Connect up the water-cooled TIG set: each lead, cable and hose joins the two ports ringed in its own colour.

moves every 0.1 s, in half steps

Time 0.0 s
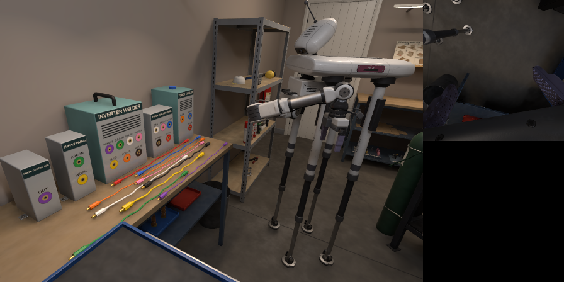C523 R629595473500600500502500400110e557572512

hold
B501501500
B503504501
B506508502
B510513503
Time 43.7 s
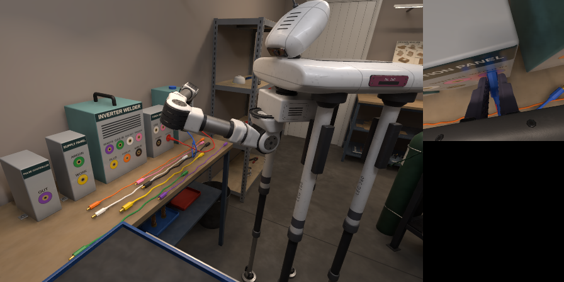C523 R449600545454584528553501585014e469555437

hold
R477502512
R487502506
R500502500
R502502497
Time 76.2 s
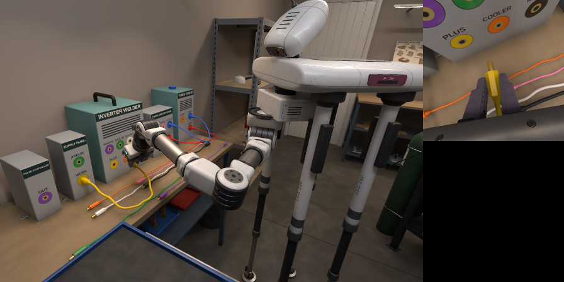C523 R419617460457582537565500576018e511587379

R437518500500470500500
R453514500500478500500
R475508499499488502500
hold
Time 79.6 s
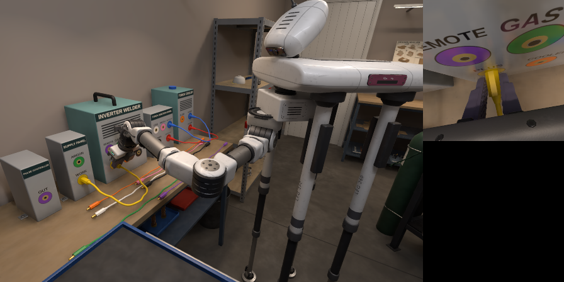C523 R402620464451582529551500586026e498585387

hold
hold
hold
R507484497
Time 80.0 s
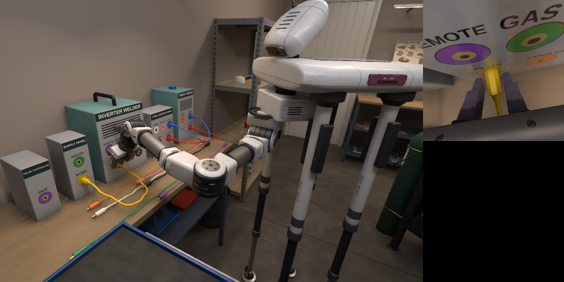C523 R402620464451582529551500586028e498585386

R514466492500498500500
R528454484500488500497
R538452479500476500500
R542458476500468500500
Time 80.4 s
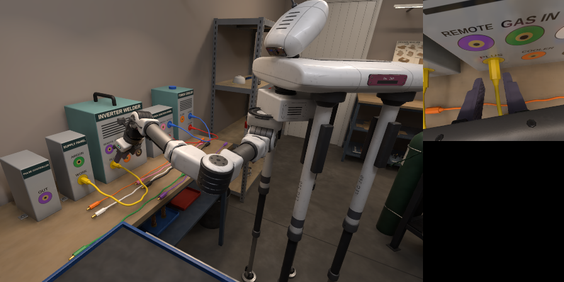C523 R408610460447582523540500592025e502580384

R544468477498464499500
R543478479498462499500
R542486481500462500500
R541496482501462498500e513484494
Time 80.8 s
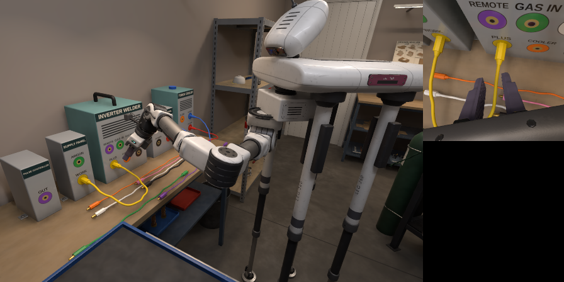C523 R418606456443582508513500599025e507573381

R541504482501462498500e508488498
R539514486498462499500
R538522487498462499500
R537528489500462500500
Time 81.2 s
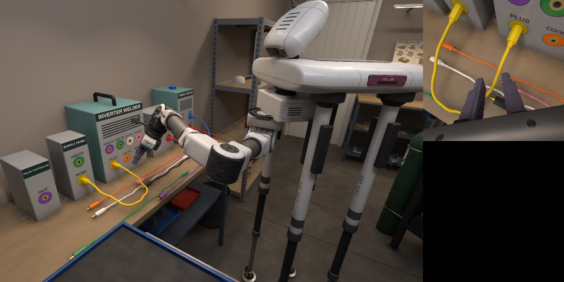C523 R426609453443582491485500599025e508570381

R538534487500462500500
R538536490498462499500
R538538490498462499500
R538534490500462500500
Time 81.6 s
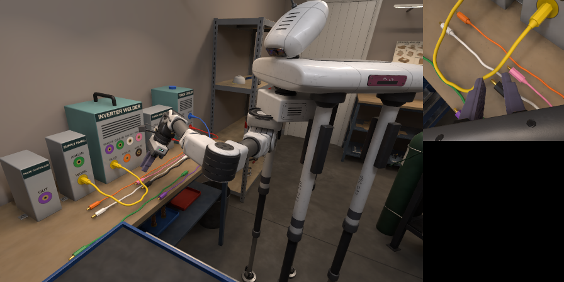C523 R434617450448582476458500591025e506570382

R541530490500462500500
R545524487498462499500e485494510
R545520487499462497500e487468513
R546514485501462498500e494440518
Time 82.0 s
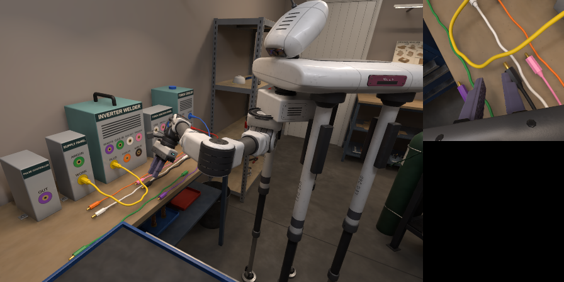C523 R443622448457582462435500576025e503568385

R549510485500462500500e497440517
R551506484500462500500e500444519
R550500483500462500500e502452515
R544496484500466500500e502474508
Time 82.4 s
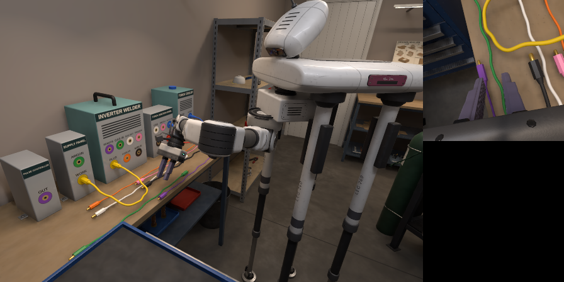C523 R454622444468582452416499555025e503556388

R538496487498474499500e499496502
R523498493499484497500
hold
hold
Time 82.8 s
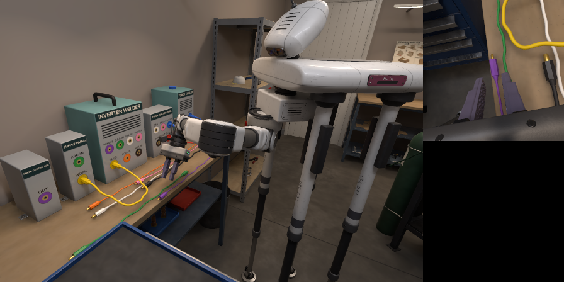C523 R458622443474582449411500546025e503555388

hold
R496510491
R493520480500502500500
R489532468502504501500
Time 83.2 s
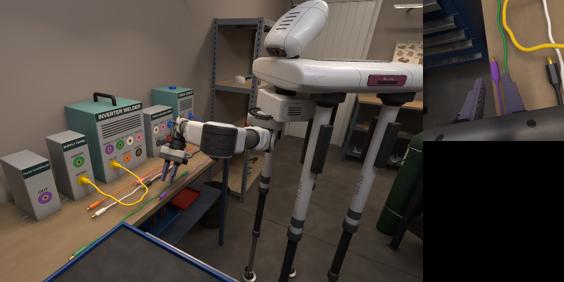C523 R457624441474582449412501547025e504556387

R487540462
R491542469500502500500
R494538483
R497530493
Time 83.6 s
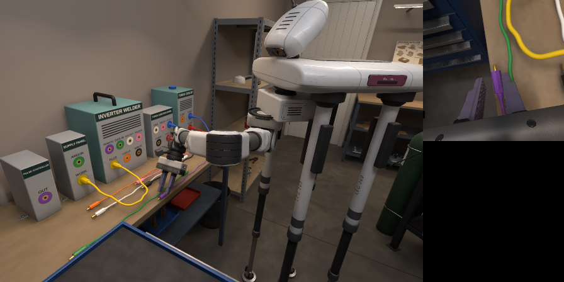C523 R455633434473582450412500548025e507560384

R499522497
R500512500
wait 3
R500500500500500500475
hold
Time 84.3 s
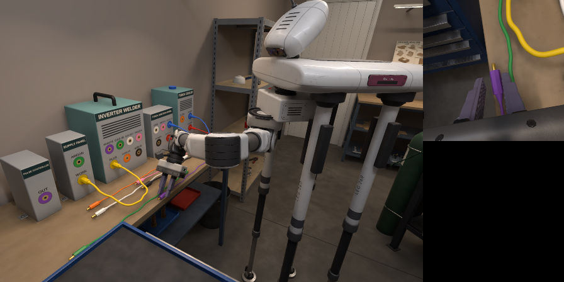C523 R455636434473582450412500548025e507562384

hold
hold
hold
hold
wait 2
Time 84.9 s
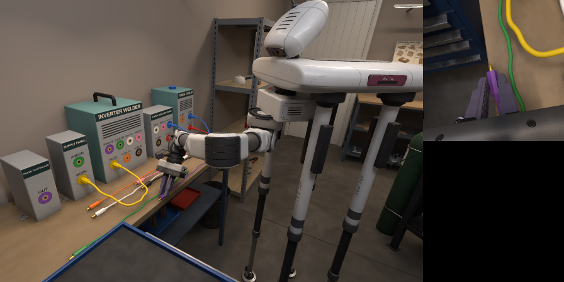C523 R455636434473582450412500548014e507562384

R498482499
R495462497500502500500
R474442485500506500500
R451428473500510500500
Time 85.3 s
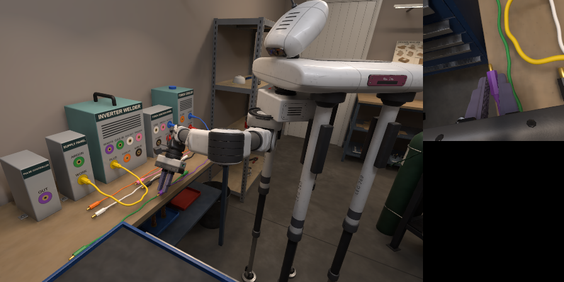C523 R453628433472582450413500550014e509558383

R435422464500512500500
R427424462499514502500
R426424461501514503500
R426424461502514501500
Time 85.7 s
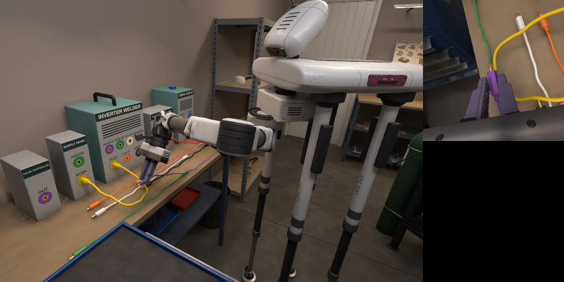C523 R438612425467582453419500558014e515552383

R426424461500514500500
R426424461499516502500e494510499
R426424461499516502500e487518499
R427426459499514502500
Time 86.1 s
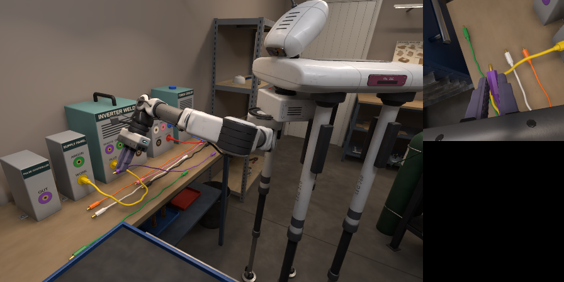C523 R422595417462582457425500567014e514552383

R428424460499514502500
R427424462499514502500
R426426461500514500500
R426426461500514500500
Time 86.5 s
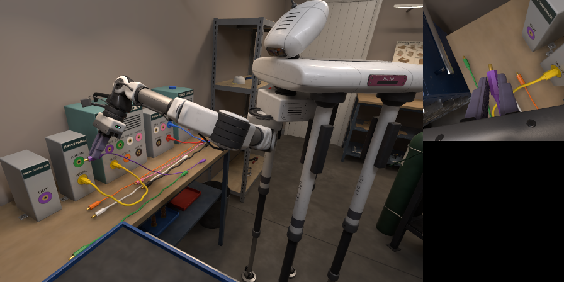C523 R406579408458582461432501574014e509549387

R426424461501516503500
R426422461501516503500e451506531
R427424462499514502500e443506541
R429434463497514501500
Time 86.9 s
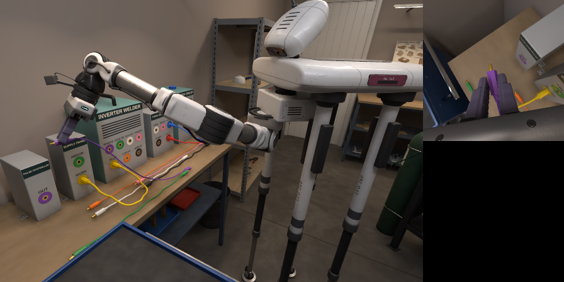C523 R393565401455583467440500580014e499548395

R441448467499518502500
R458472473499522502500
R489518484499528502500
R516562496499532502500
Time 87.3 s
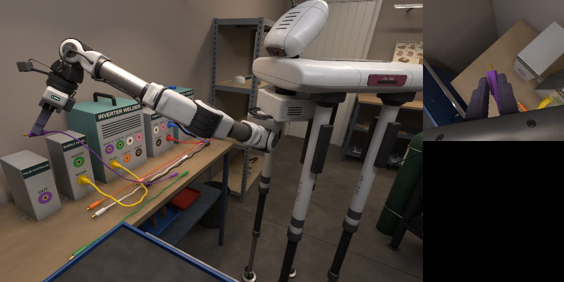C523 R382558394449582474455500589014e494548399

R533584499500536500500
R537590501503540499500
R531592502503540499500
R526594499501540498500
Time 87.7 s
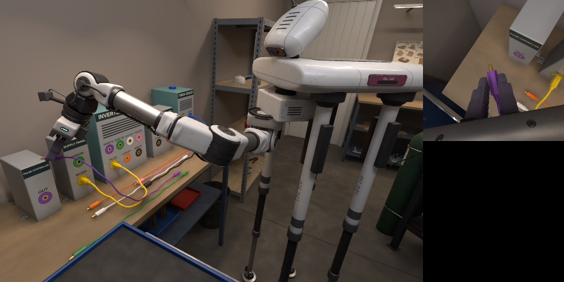C523 R389576394444582489481500598014e506562384

R516596496501540498500
R506596494501538498500
R493592496501538498500
R482586499500538500500
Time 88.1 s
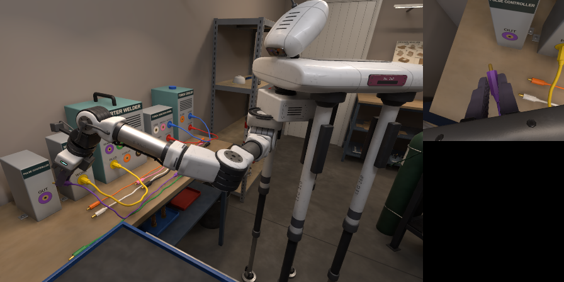C523 R390597393444583506510500599014e510576379

R469578509500538500500
R457572521500540500500
R444562532500540500500
R440552539500536500500
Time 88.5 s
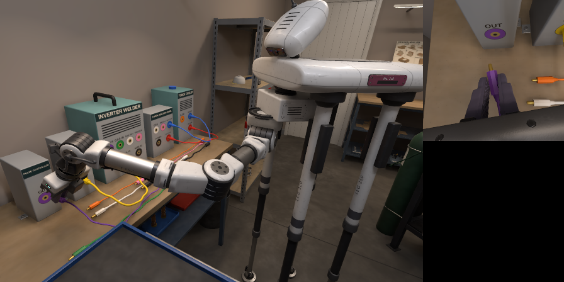C523 R382612397449583522539499592014e501585385

R448538537499530502500
R463526527499520502500
R481512512500510500500
hold
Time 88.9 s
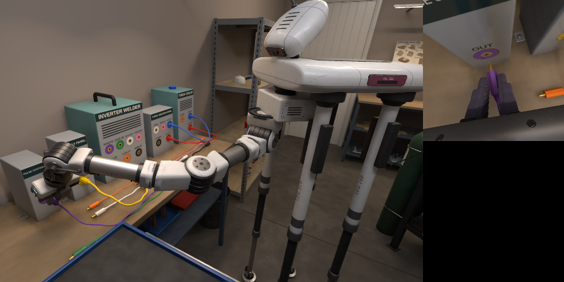C523 R373619403453583530553500585014e490586393

hold
R500498500
hold
R491500504
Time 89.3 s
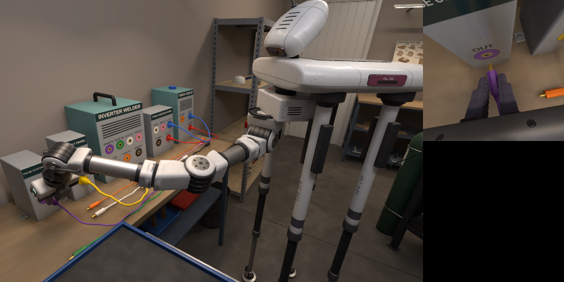C523 R373618403453583530553500585014e490586393

R482498508
R480498509
R483500509497500501500
R487500506
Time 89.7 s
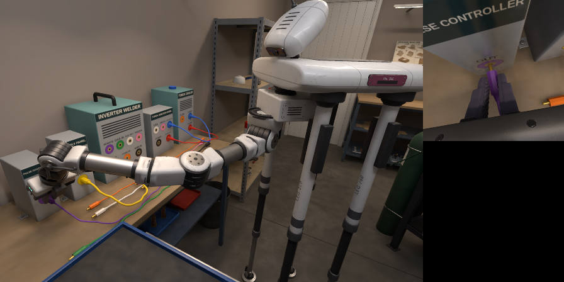C523 R370618404453583530553500585014e487585397

R489500507500500500500
hold
hold
hold
R489498507
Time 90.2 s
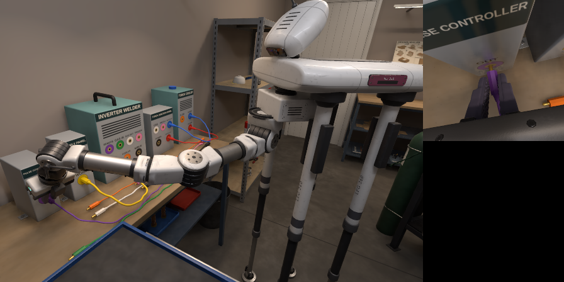C523 R369618405454584529553500585014e485584398

R482498510
R478498513
R477498515
R474498517
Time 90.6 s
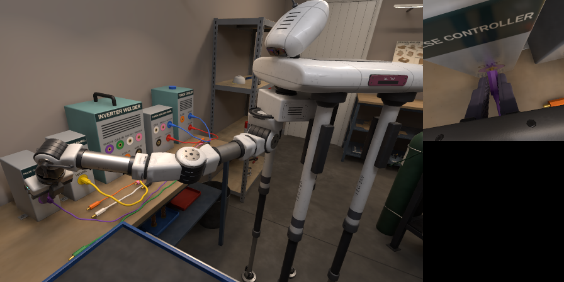C523 R368618405455585529553499585014e483583401

R470498519
R470500519
hold
hold
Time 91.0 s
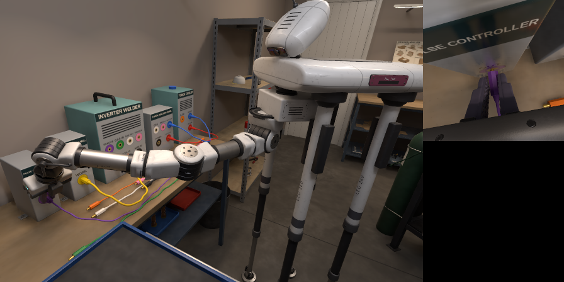C523 R368618405457586529553499585014e481582403

hold
R468500523
R465500523
R465500523
